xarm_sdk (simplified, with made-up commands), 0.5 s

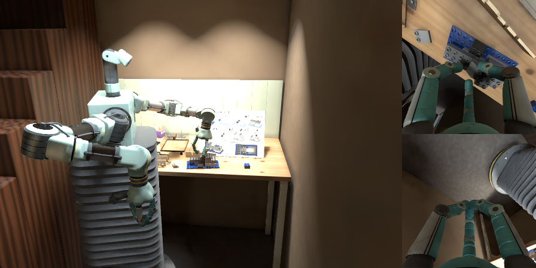R 149 -518 170, 1 -1 -100, 14 99 0, 0, tips 0 -7 146, 7 5 146, -6 5 146. L 456 232 81, -20 -8 -98, 62 76 -19, 36, tips 0 28 147, 19 -11 145, -24 -14 146. Base. Camera 226 -1427 810, 13 93 -34, 99 -14 -1
right.set_servo_cartesian([149.2, -518.2, 169.6, -179.7, 0.4, 172.1])
right.set_gripper_position(0)
right.move_thumb(0.0, -6.8, 146.3)
right.move_index(7.4, 4.7, 146.0)
right.move_middle(-5.8, 4.8, 146.3)
left.set_servo_cartesian([456.4, 232.2, 81.0, -169.0, -5.5, 139.6])
left.set_gripper_position(214)
left.move_thumb(0.0, 28.1, 146.8)
left.move_index(19.1, -11.1, 144.6)
left.move_middle(-23.7, -14.0, 146.0)
base.move(0.0, 0.0, 0.0)

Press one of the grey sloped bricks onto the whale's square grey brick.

right.set_servo_cartesian([148.9, -518.2, 169.7, -179.7, 0.4, 172.1])
right.move_thumb(0.0, -3.8, 145.3)
right.move_index(3.3, 3.6, 144.1)
right.move_middle(-1.6, 1.9, 143.8)
left.set_servo_cartesian([455.7, 232.5, 96.6, -169.0, -5.5, 139.6])
left.set_gripper_position(243)
left.move_thumb(0.0, 28.2, 146.8)
left.move_index(23.7, -13.5, 146.8)
left.move_middle(-24.7, -14.4, 146.2)
base.move(-0.2, 0.1, 0.0)
